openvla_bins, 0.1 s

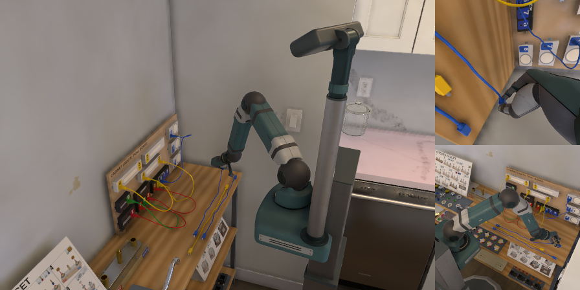R 24 119 1977, 28 36 89, -93 -14 34, 1, tips 13 33 124, 17 56 126, 7 44 65. Camera 1940, 0 -89 -47

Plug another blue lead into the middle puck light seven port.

119 121 121 132 121 109 0 128 128 128 128 128 128 128 129 128
